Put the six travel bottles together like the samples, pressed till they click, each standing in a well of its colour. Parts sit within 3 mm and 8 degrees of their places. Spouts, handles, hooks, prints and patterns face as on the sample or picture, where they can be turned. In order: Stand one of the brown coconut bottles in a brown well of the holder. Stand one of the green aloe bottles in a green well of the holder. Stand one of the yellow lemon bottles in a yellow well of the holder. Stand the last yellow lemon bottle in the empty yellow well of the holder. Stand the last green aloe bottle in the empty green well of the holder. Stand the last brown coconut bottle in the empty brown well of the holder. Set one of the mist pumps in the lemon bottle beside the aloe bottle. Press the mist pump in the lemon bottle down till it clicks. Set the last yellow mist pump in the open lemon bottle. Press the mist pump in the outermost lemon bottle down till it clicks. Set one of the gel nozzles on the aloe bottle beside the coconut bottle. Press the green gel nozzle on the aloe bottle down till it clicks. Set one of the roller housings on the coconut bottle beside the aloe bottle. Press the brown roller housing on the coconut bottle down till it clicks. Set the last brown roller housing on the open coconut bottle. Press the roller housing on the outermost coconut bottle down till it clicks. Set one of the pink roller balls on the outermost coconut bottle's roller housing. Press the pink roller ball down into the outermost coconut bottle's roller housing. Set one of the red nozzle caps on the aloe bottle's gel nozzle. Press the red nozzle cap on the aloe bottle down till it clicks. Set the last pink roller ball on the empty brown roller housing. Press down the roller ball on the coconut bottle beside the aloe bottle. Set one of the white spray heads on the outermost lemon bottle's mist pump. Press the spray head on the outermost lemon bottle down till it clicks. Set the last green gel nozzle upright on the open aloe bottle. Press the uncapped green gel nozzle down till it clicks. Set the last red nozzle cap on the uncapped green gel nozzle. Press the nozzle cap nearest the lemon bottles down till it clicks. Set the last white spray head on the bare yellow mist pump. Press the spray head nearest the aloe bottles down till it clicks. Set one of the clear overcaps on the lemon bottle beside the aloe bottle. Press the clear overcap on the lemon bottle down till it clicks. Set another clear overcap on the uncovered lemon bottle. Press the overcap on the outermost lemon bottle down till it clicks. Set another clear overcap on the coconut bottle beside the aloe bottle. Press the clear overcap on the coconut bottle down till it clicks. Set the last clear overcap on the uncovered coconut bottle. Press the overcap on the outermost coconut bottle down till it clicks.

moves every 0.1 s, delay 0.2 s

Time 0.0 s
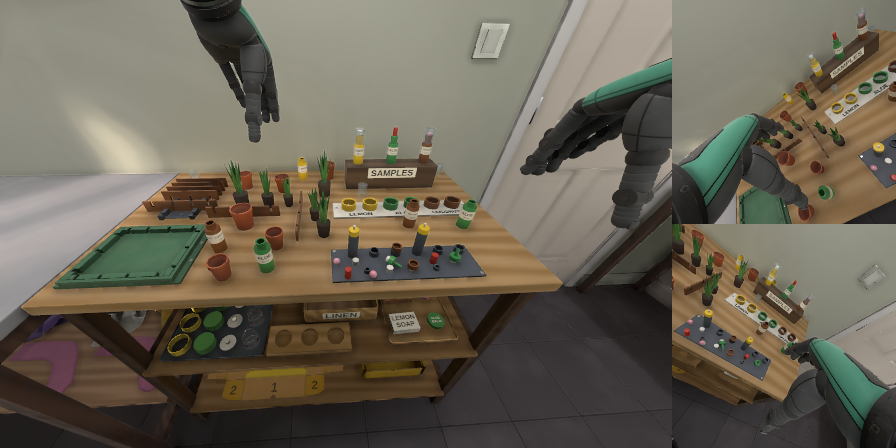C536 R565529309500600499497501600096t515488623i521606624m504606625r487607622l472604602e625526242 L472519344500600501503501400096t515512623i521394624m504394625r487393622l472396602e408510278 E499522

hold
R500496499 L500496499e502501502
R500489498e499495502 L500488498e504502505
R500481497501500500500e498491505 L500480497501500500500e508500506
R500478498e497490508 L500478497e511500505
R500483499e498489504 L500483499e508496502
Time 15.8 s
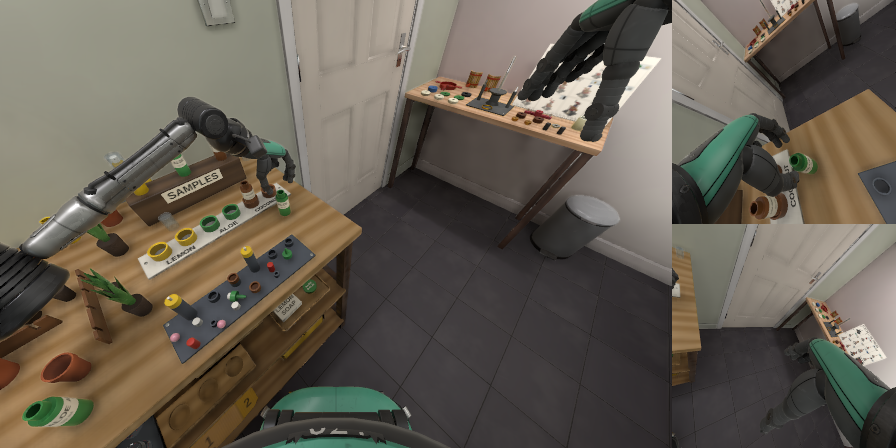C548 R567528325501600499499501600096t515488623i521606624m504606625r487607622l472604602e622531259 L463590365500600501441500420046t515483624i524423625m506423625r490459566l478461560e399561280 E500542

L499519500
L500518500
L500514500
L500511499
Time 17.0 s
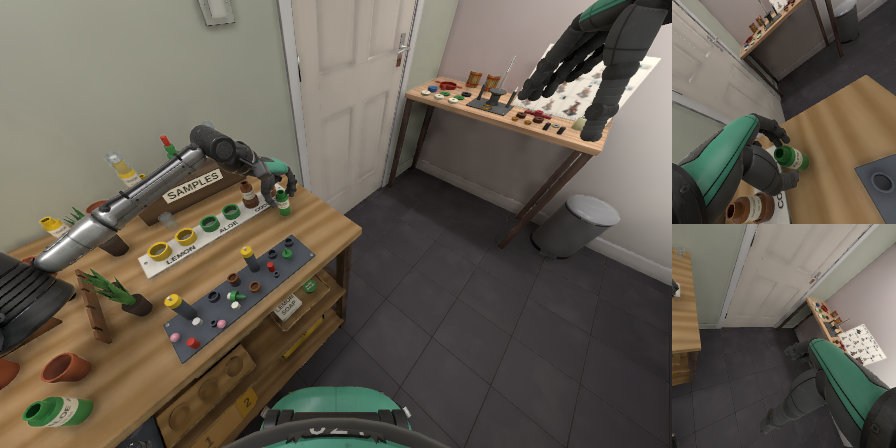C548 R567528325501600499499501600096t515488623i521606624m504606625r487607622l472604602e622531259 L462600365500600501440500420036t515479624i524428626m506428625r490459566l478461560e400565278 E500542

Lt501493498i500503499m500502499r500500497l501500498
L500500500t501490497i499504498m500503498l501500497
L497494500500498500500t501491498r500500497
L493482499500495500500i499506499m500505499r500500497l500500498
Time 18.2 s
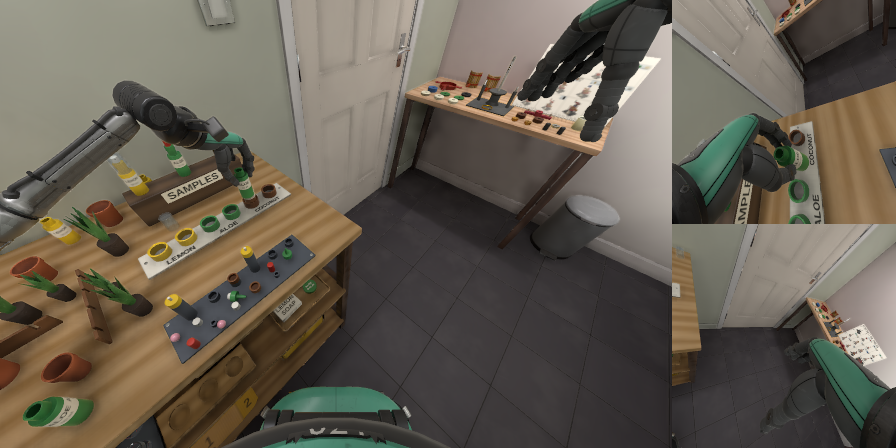C548 R567529325501600499499501600096t515488623i521606624m504606625r487607622l472604602e622531259 L437580362500600501469501405025t514473624i523433625m506432625r490459557l479459552e387555269 E500542

L478525498500486500500
L490525499500486500500
L497517499500489501500t501491498r500499499
L500508500
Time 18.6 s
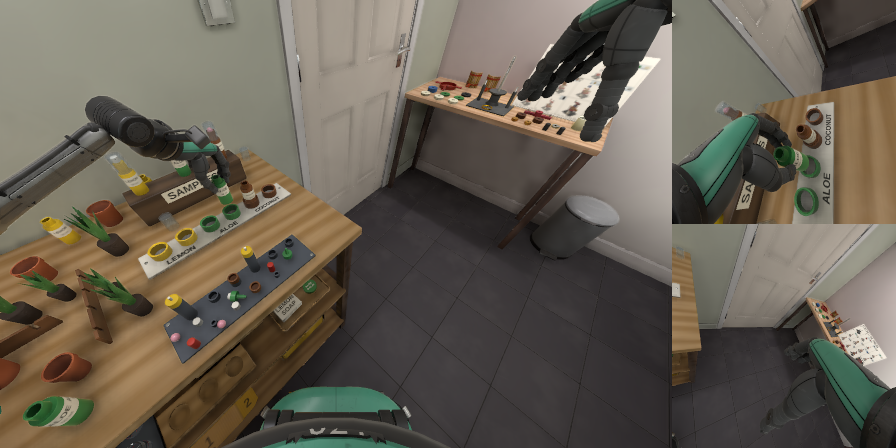C548 R567529325501600499499501600096t515488623i521606624m504606625r487607622l472604602e622531259 L426588361500600501489501401025t514473624i523433625m506432625r490458556l478458551e384555263 E500542

hold
L500500500500500500500
L500499499
hold
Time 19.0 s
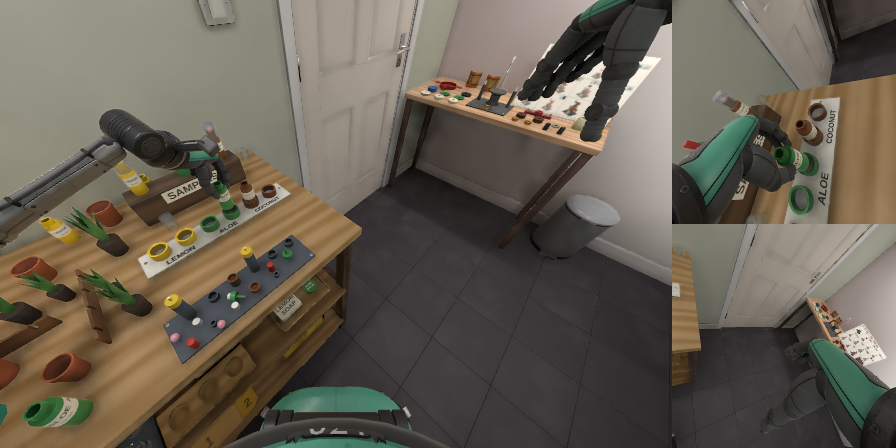C548 R567529325501600499499501600096t515488623i521606624m504606625r487607622l472604602e622531259 L426590361500600501494501400025t514473624i523433625m506432625r490457556l478458550e384556263 E500542

L501500500
L501502500
L501503499500499500500
L501503498501499500500
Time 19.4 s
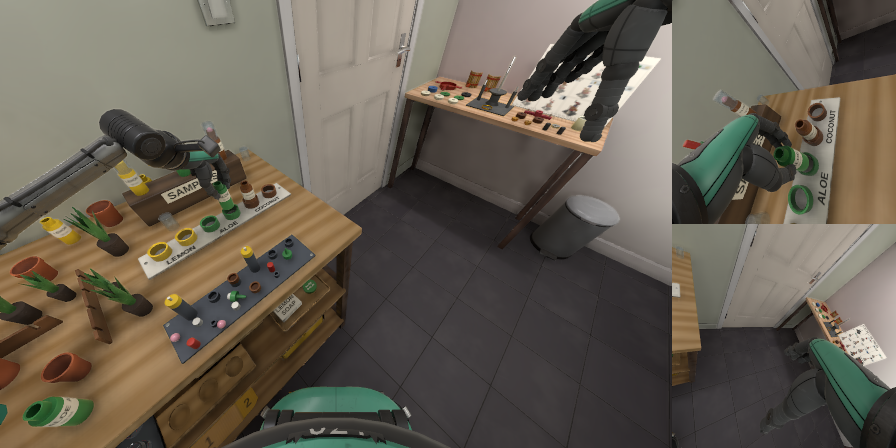C548 R567529325501600499499501600096t515488623i521606624m504606625r487607622l472604602e622531259 L426590361500600501494501400025t514473624i523433625m506432625r490457556l478458550e384556263 E500542

L501503499
L500504500
L500507500
L500510500
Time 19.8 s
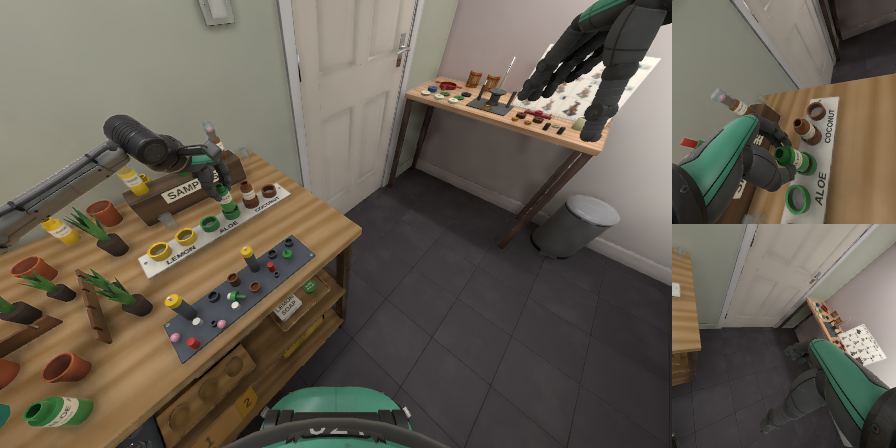C548 R567529325501600499499501600096t515488623i521606624m504606625r487607622l472604602e622531259 L427592361500600502495502400025t514473624i523433625m506432625r490457556l478458550e384557263 E500542

L500511500
L500510499
L500508499
L500505500
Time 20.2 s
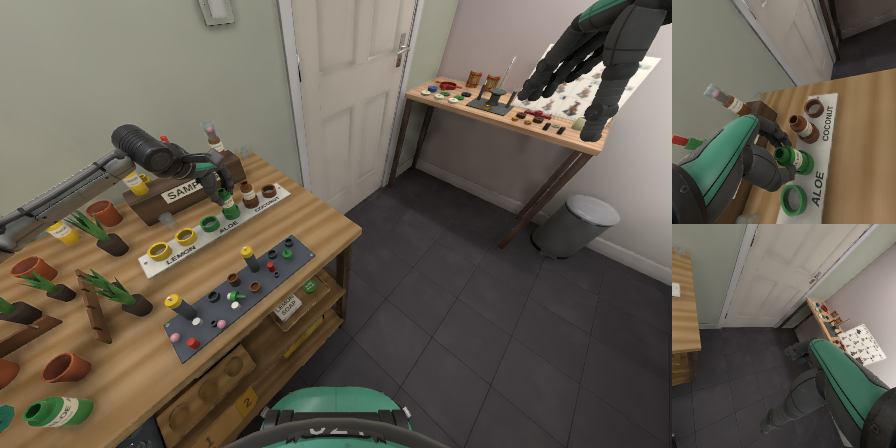C548 R567529325501600499499501600096t515488623i521606624m504606625r487607622l472604602e622531259 L427596361500600502495502400025t514473624i523433625m506432625r490457556l478458550e384558262 E500542

L500503500
hold
hold
Lt502493499i500504499m500503499
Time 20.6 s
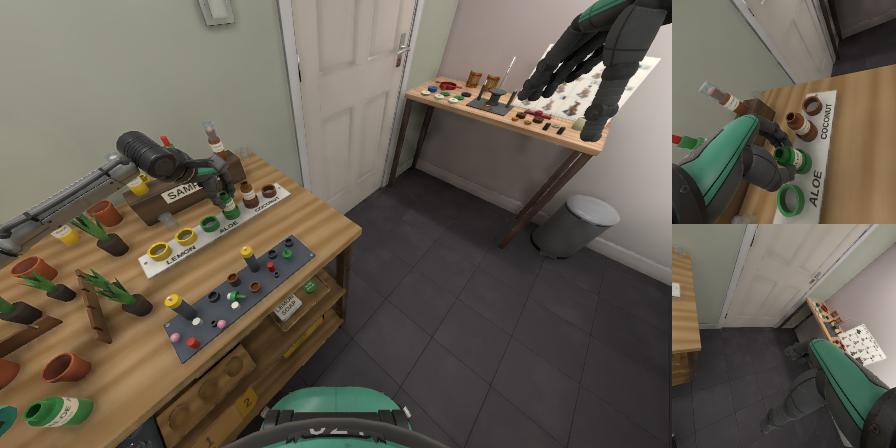C548 R567529325501600499499501600096t515488623i521606624m504606625r487607622l472604602e622531259 L427598361500600502495502400025t514473624i523433625m506432625r490457556l478458550e384558262 E500542

L500499500t501498500i500501500m500501500
L500498500t500501500i500499500m500499500
L500496500i500498500m500498500
L500485500t500502500i500498500m500498500
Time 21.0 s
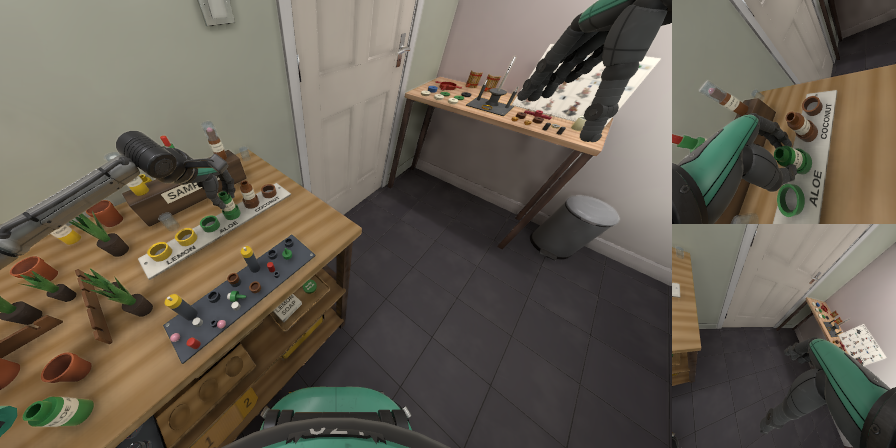C548 R567529325501600499499501600096t515488623i521606624m504606625r487607622l472604602e622531259 L427598361500600502495502400027t515474624i524433625m506431625r490457556l478458550e384558262 E500542

L499473500t500502500i500498500m500498500
L493460502t500506500i500494500m500495500r500501501l500501501
L486454504500499500500t500507500i500492500m500494500r500503503l501503503
L477454507t500506500m500495500r500502506l500501504
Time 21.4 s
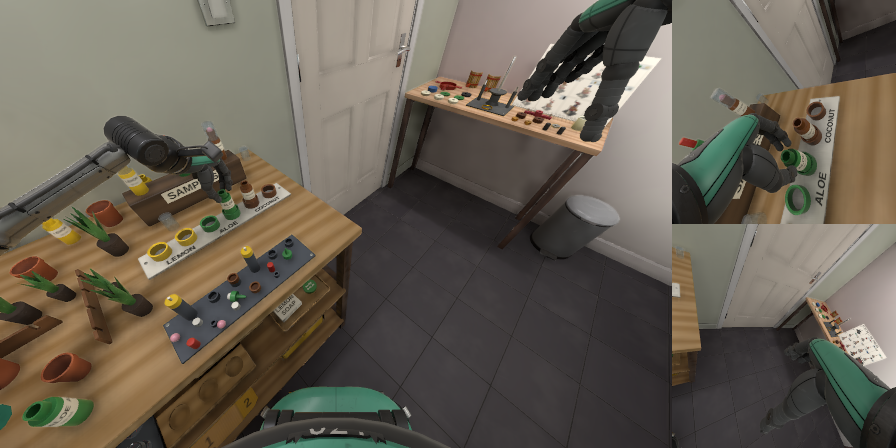C548 R567529325501600499499501600096t515488623i521606624m504606625r487607622l472604602e622531259 L426587361500600502495502400033t515477624i524429625m506428625r490458556l478458551e383556263 E500542

L469458510499499500500t500504500l500501503
L463462512r500500503l500501505
L461466512500499500500r500500502l501501504
L458470513r500500502l501500504
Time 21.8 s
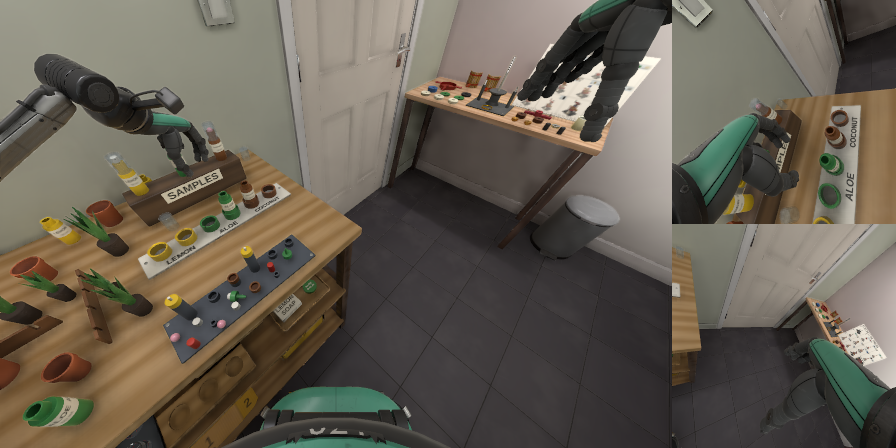C548 R567529325501600499499501600096t515488623i521606624m504606625r487607622l472604602e622531259 L413569365500600501496501400045t515483624i524423625m506423625r490460562l478461556e383550266 E500542

L456473514500499500500r500500502
L454478515500499500500r500500502e505486512
L452484515r500500502e506487512
L450492515500499501500e508488514
